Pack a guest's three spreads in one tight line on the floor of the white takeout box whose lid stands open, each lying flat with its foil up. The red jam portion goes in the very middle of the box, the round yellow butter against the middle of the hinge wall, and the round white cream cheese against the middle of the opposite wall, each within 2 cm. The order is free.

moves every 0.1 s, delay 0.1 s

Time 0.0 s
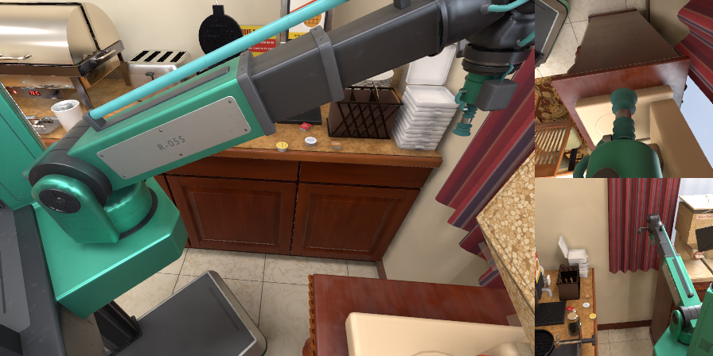C543 R577557338509599492600492503040e550518342

hold
R498502507
R496505518500500499500
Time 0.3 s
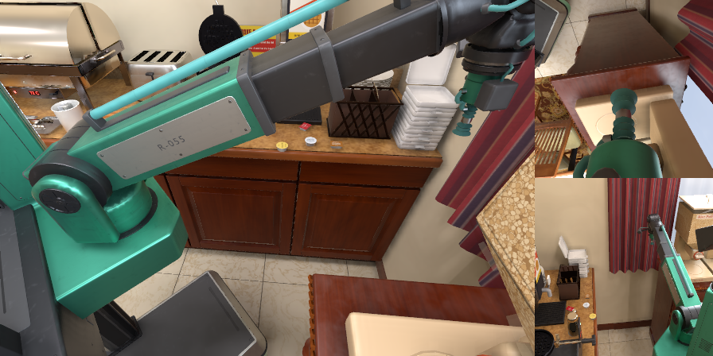C543 R577557340509599492600491502040e550519343

R493509531501499496500
R490512543502498492500
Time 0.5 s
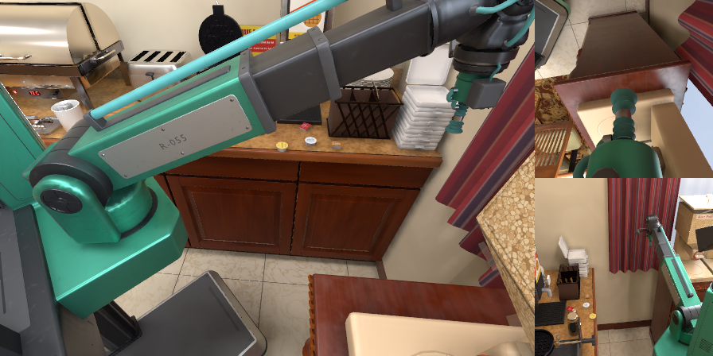C543 R575560348513599493599487503040e547521348

R488514548503497489500
R487514551504497488500
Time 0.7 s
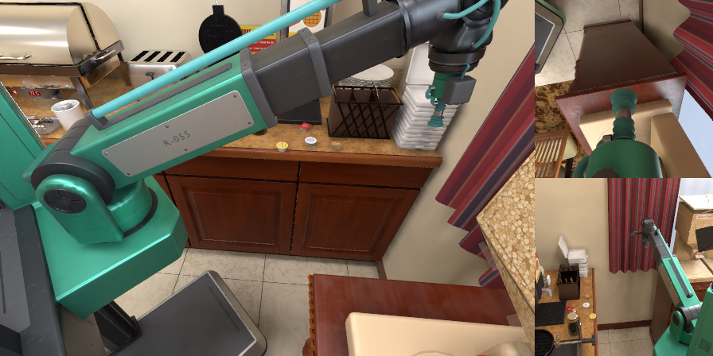C543 R573562356519598494598481505040e541524356

R487514550505496487500
R488514550507495486500
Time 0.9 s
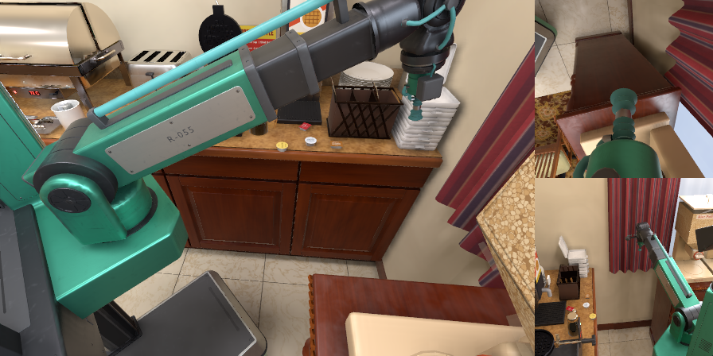C543 R570566370532595500595469507040e534528363

R488515551508495487500
R488514551508495487500
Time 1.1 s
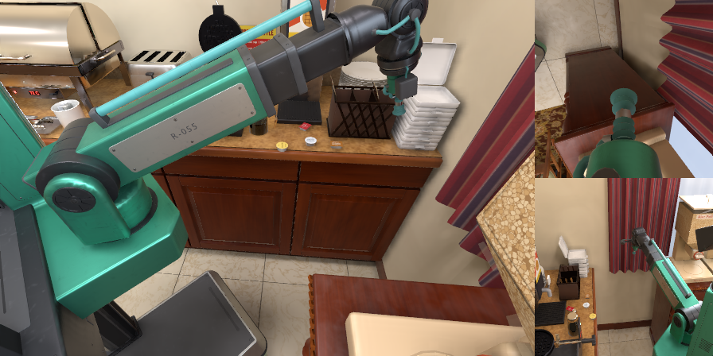C543 R567569381541591507591459509040e527532370

R488514551509495487500
R488514550510494488500
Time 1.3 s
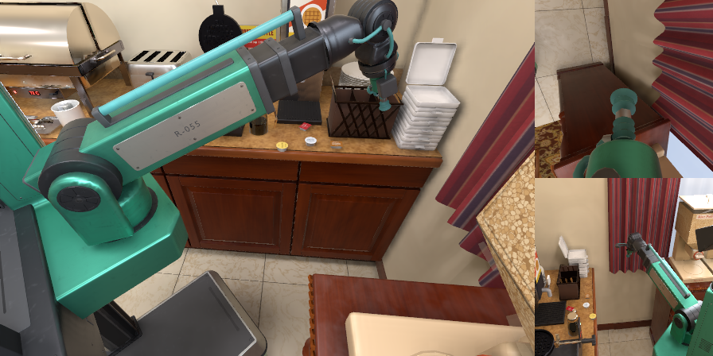C543 R564572393549586514586450509040e520537376

R488514549510494489500
R488515551511494490500
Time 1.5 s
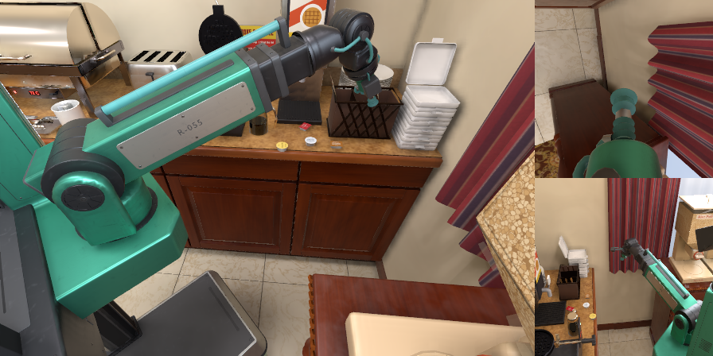C543 R562576404555580523581442509040e515543381

R488514550510494493500
R488514550507494496500
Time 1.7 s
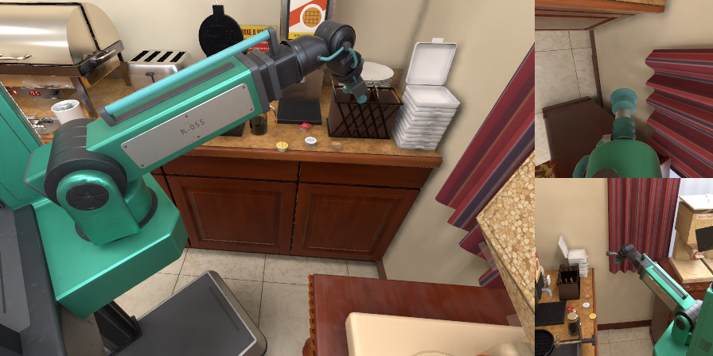C543 R559579415557576531578438508040e511547387

R488515551504495500500
R488515550502495503500
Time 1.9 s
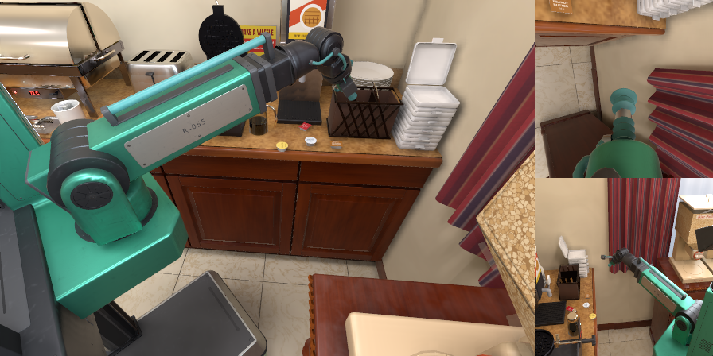C543 R556582426556576535578438509040e509550394

R488516549500495507500
R488518549497495510500
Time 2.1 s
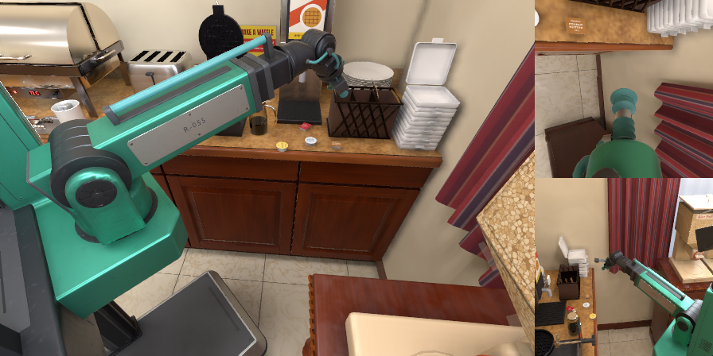C543 R554585434552578536580441512040e509552402

R489521549494495513500
R489524548492495514500
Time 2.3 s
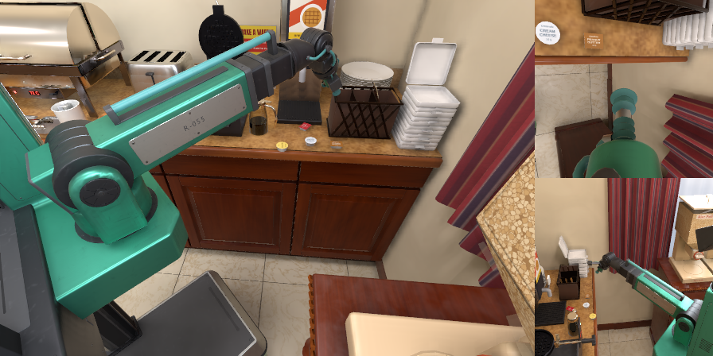C543 R552589445543584534585449517040e512553413

R489526546491495513500
R489528544490496513500
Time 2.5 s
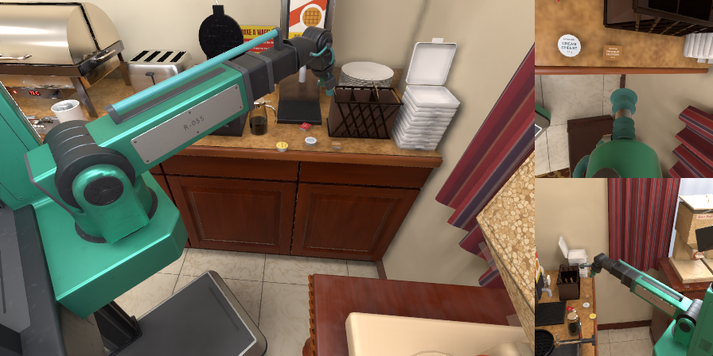C543 R550595455533589530588459523040e515555424

R489530543489496513500
R490533541489496513500
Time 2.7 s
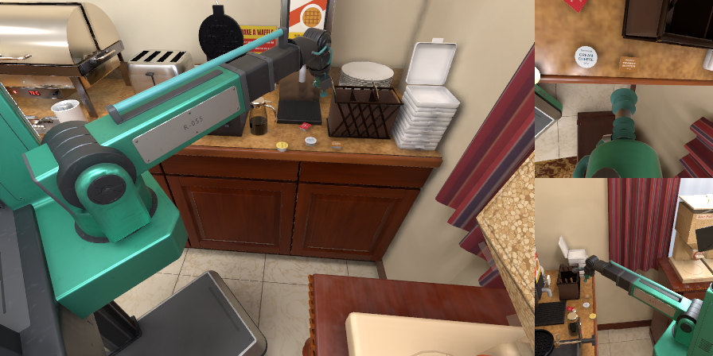C543 R547602465524594523591470529040e518559436

R491535540489496512500
R491537539488496512500
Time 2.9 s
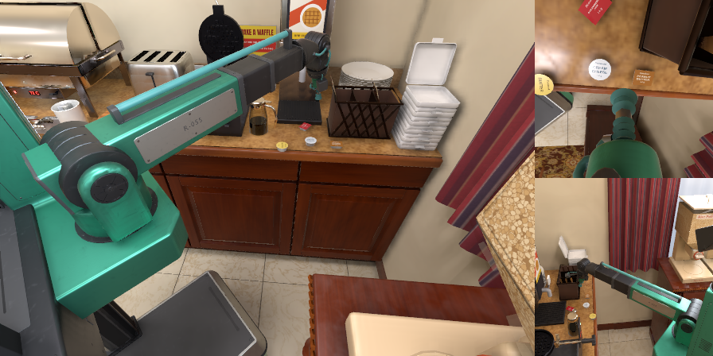C543 R544612476512598513592484535040e521564448

R492537535489497510500
R493537532491498508500
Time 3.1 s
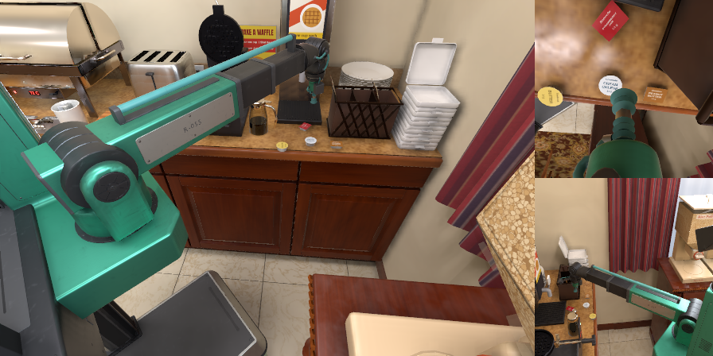C543 R543618482506600507593492537040e524570460

R493533528493499506500
R495525521
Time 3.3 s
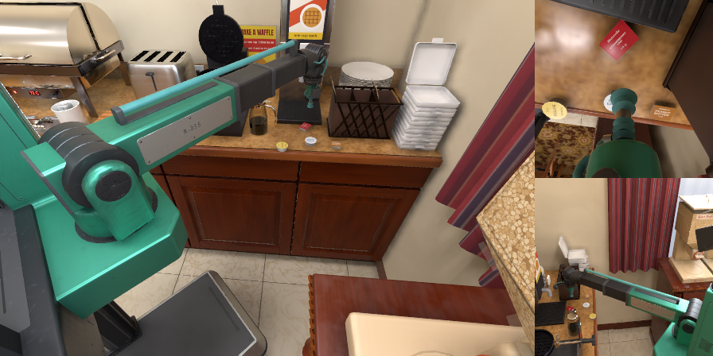C543 R542625488501600501592499538040e525577468

R496515512499500501500
hold
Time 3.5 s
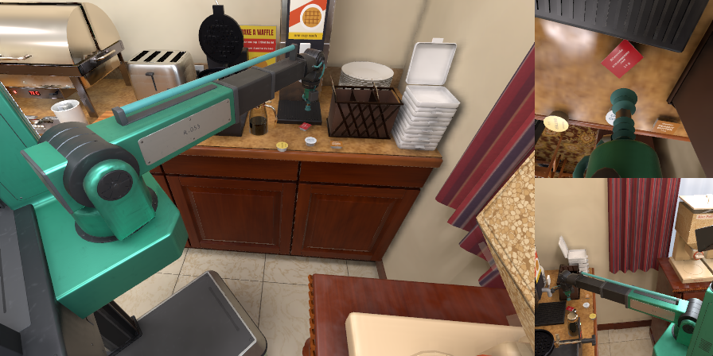C543 R541629491501600500592500538040e525580472

R500500500
hold
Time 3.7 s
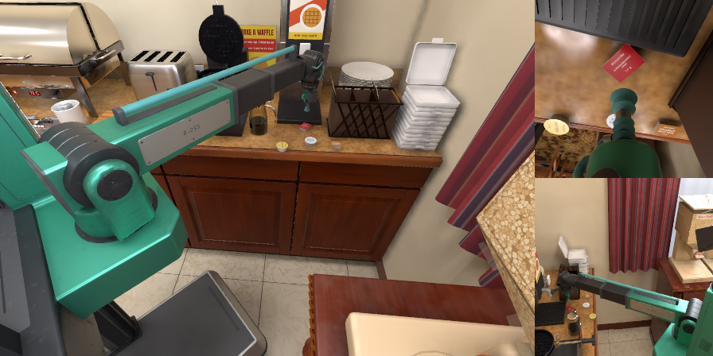C543 R541629491500600500592500538040e525580472

R501500500500500501460
R501506500
R500515500
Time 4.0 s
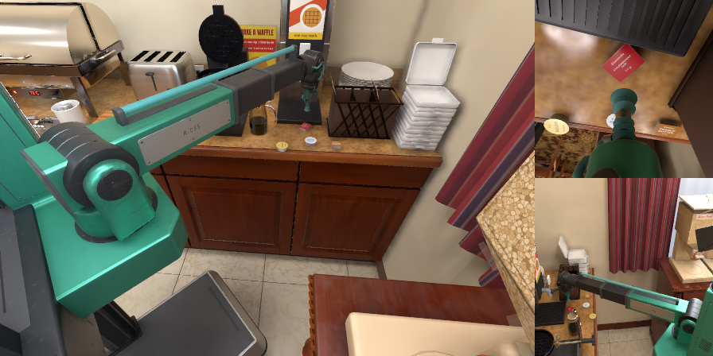C543 R541630491500600500592501538040e526581472

R500524500
R500531500
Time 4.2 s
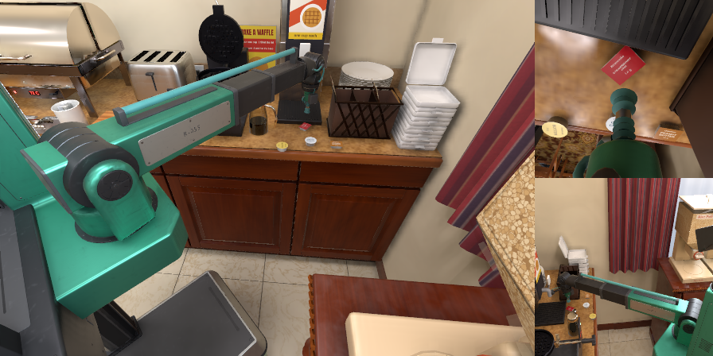C543 R541635491499600500592501538000e526585472

R501530499
R500524499
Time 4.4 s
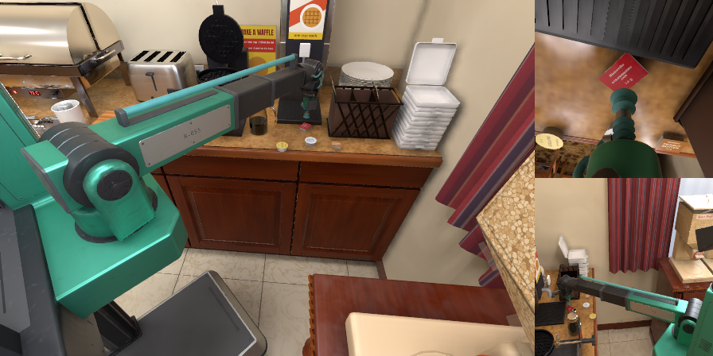C543 R541641491499600500592501538000e526591472

R500517500
R500512500
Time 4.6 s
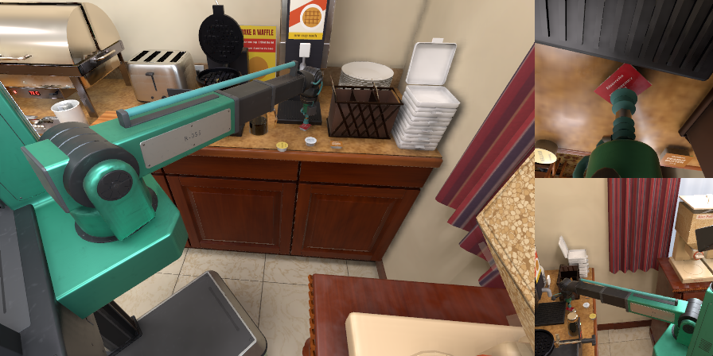C543 R541646491499600500592501538000e526595472

R500508500
hold
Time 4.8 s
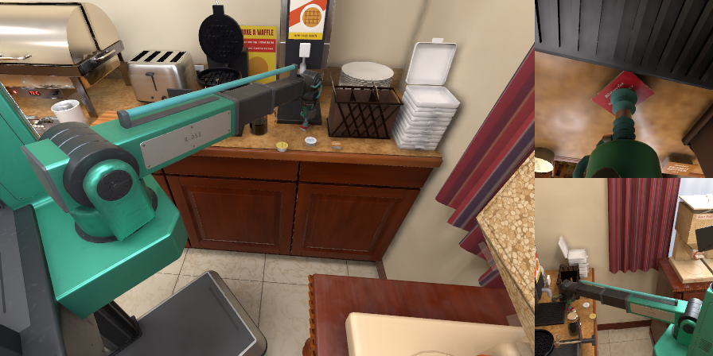C543 R541648491500600500592500538000e526596472

hold
R500491500
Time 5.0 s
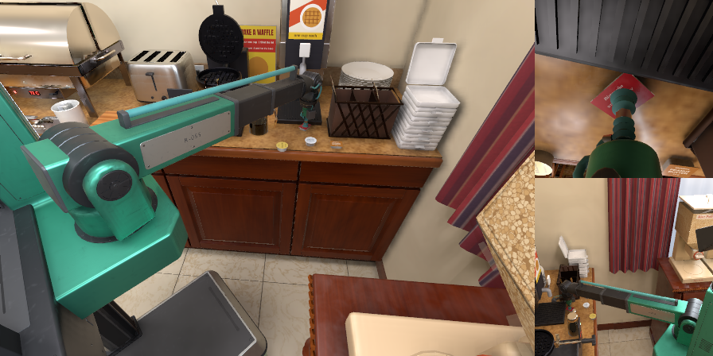C543 R541648491500600500592500538000e526596472

R500480500
R500474500
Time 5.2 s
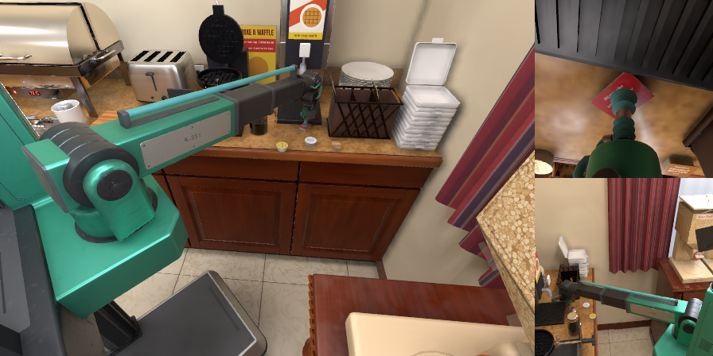C543 R541645491500600500592501538000e526593472

R500475500
R500485500
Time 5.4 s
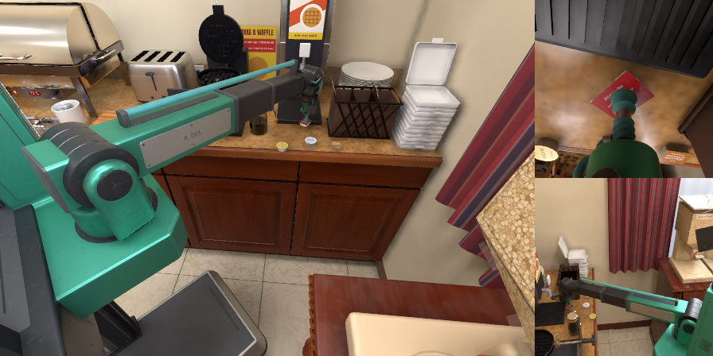C543 R541639491500600500592500538000e526588472

hold
hold
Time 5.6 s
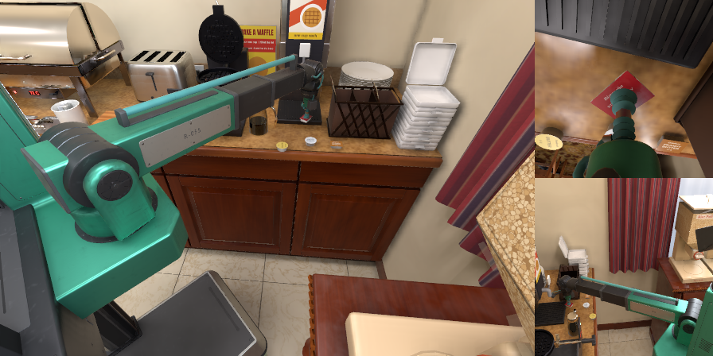C543 R541637491500600500592500538000e526587472

hold
R503490493502500499500
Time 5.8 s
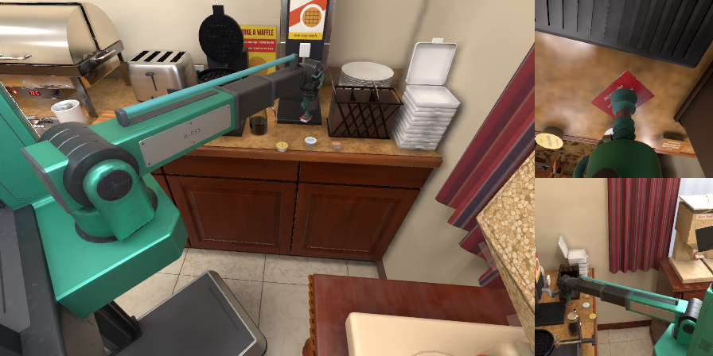C543 R541637491500600500592501538000e526587472

R505479485503501497500
R507471478507504494500
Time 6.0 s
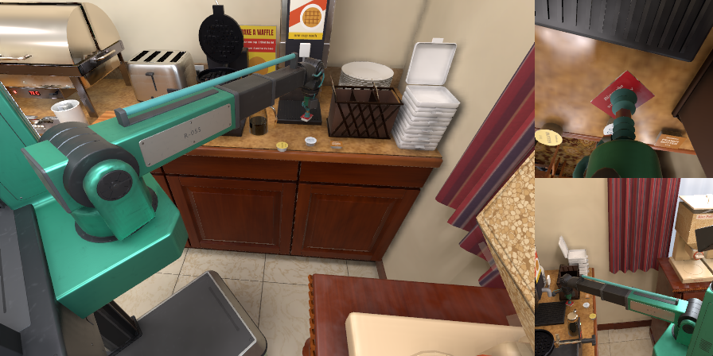C543 R542631487503600503593496537000e525583468

R508467475511506491500
R509467475512508490500
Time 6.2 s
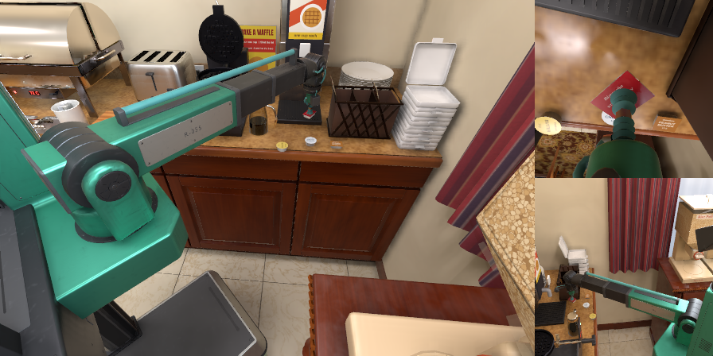C543 R544625483508599510594489533000e523577459

R511469477513509490500
R513470479513509490500
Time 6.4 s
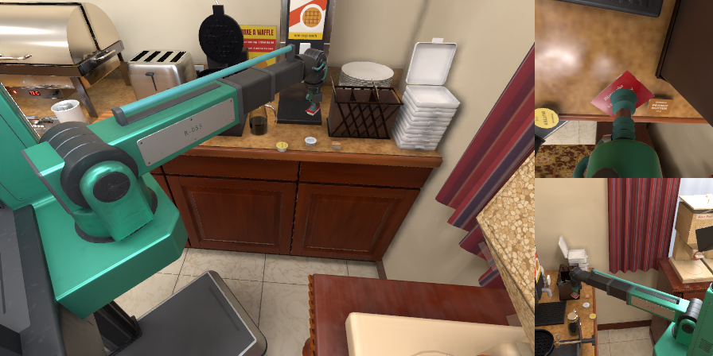C543 R547617476519596521595477523000e521572450

R515472479513510490500
R517472480513510490500
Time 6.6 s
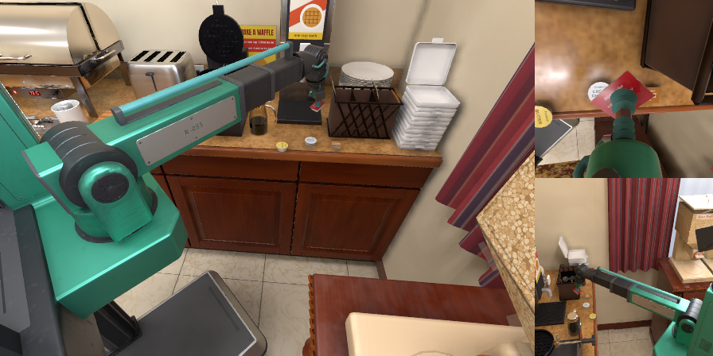C543 R549612473526593527594470515000e520568442

R520473481513510490500
R523474482513510490500
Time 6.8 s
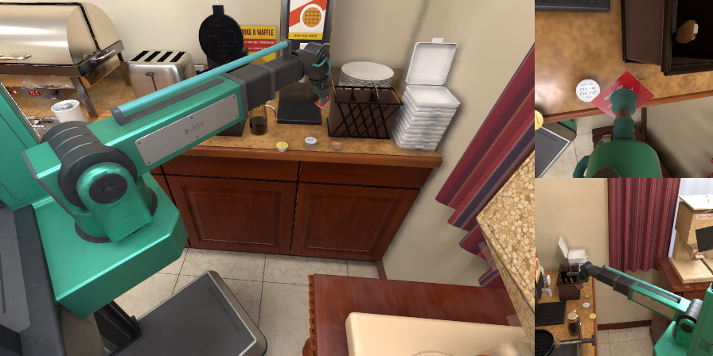C543 R553606468535588533592462505000e519565435

R527476483513509490500
R531477485513509491500
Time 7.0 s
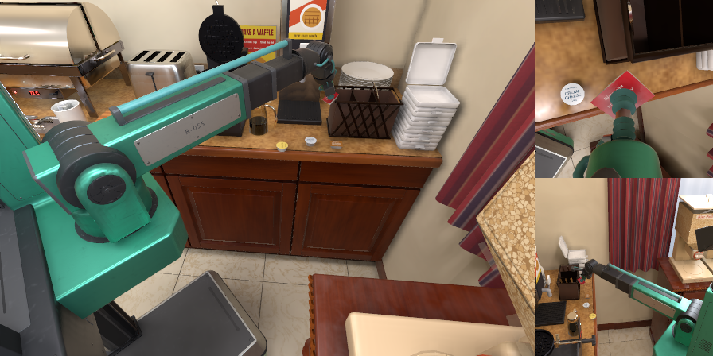C543 R559601465544581539589455494000e520563429

R537477486512511493500
R544480489509512497500
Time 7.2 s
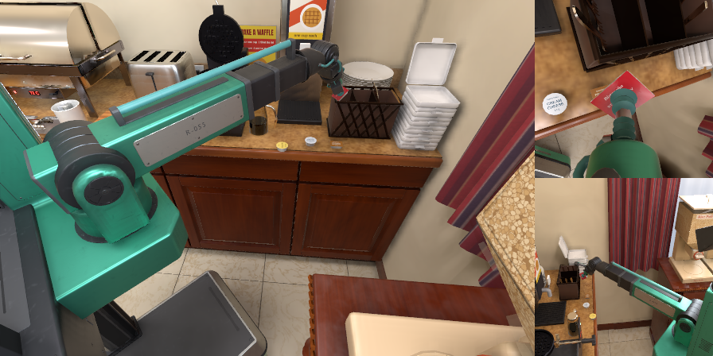C543 R570594461552574543585451480000e523562425

R549483491505512502500
R550487494501512508500
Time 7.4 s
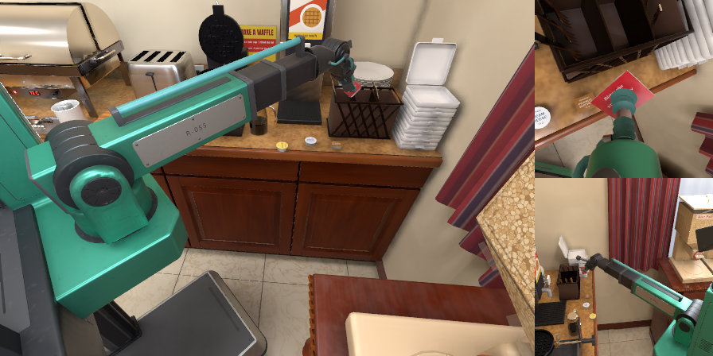C543 R578592459554573541584453473000e532559424

R547490496497511512500
R544492498495510514500
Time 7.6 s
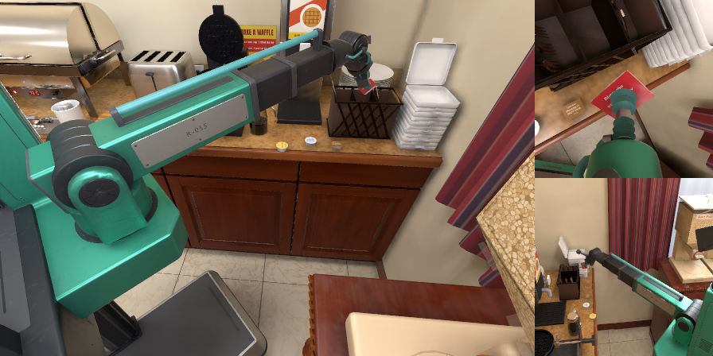C543 R588589458550579535585460466000e544554427

R540495499494509515500
R539496501494509516500
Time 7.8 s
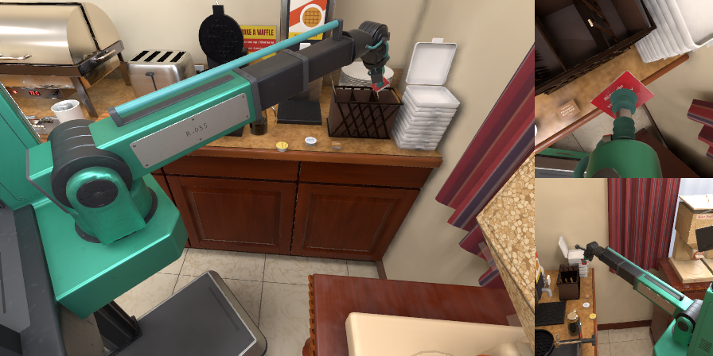C543 R597588458543585529587469462000e556550430

R539496502494510516500
R538497502494510515500
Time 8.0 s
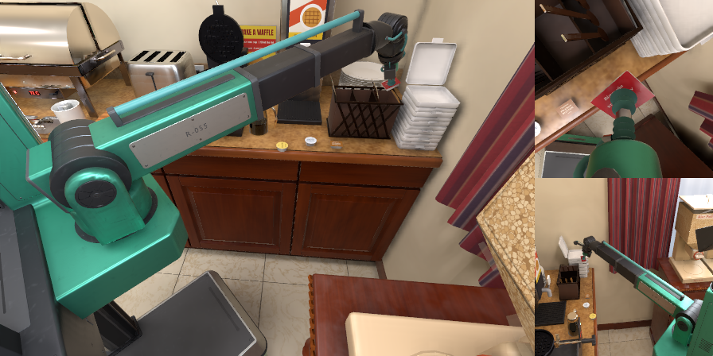C543 R606587458534591522587478456000e568547434

R539499503493510515500
R539500505493509515500
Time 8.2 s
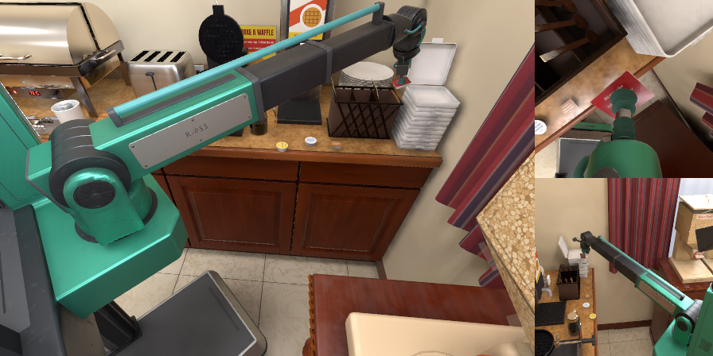C543 R617587459523597513585487449000e582544439

R539501506493509515500
R541502507493508515500
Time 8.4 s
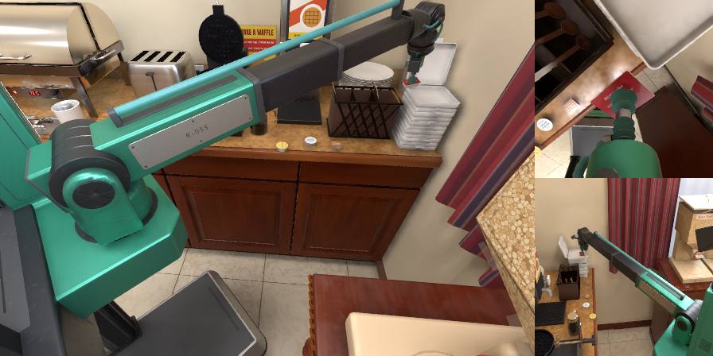C543 R623587460514599508583492445000e595543444

R540504508493506513500
R535504508495504509500
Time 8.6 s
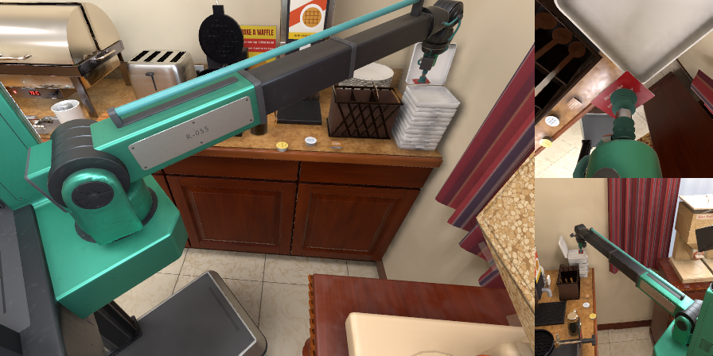C543 R632588462504600502581498442000e609543448

R526503506498502504500
R513501503499500501500
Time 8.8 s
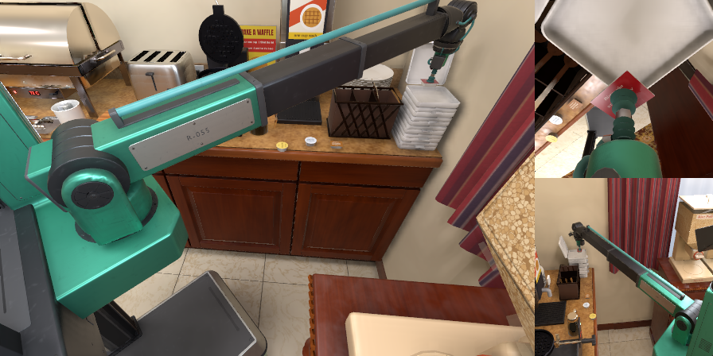C543 R638589464501600500580500440000e617543451

hold
hold
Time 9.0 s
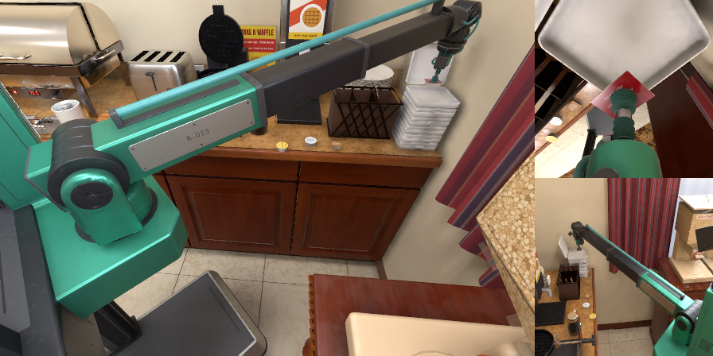C543 R639589464500600500580500441000e618544452

hold
R507505504
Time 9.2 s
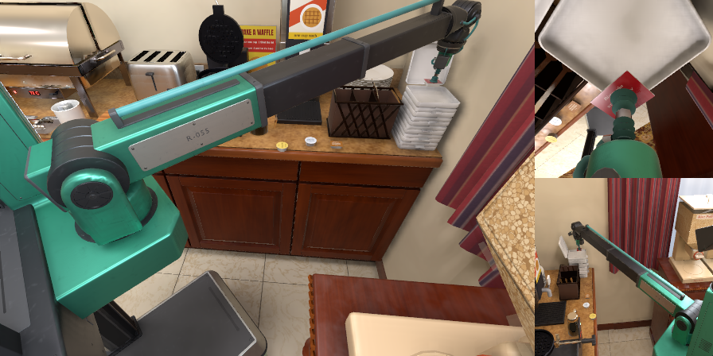C543 R640589464501600500580499441000e617544452

R514512509
R517520511
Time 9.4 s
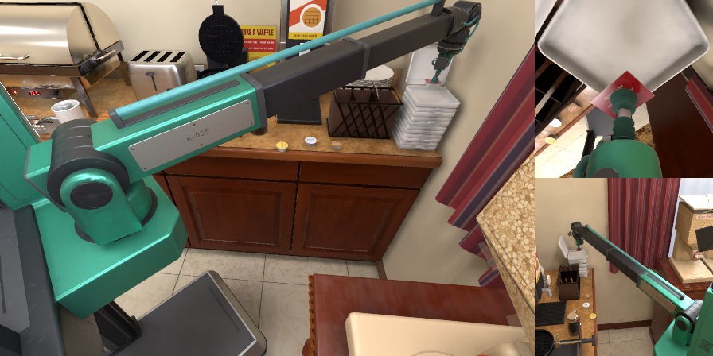C543 R642591466501600500580499441000e620546453

R516524511
R509521507501500500500
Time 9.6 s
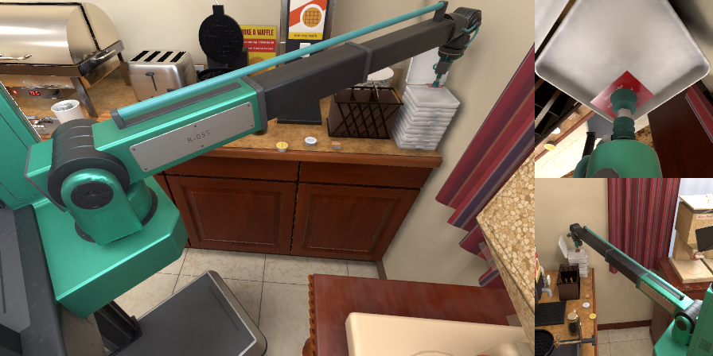C543 R646596468500600500580500441000e624550456

R504517502
R501513500
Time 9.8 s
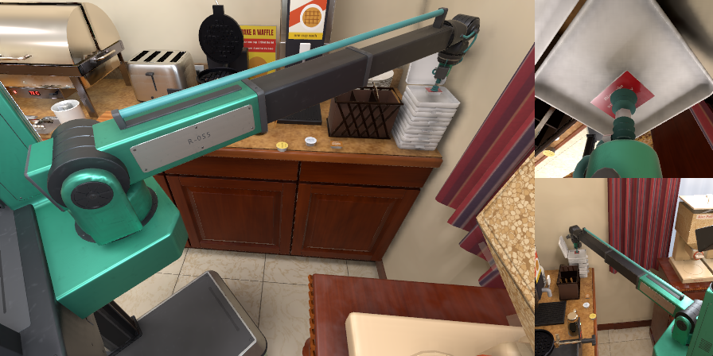C543 R647600469500600501580500441000e625554456

R500510500
hold
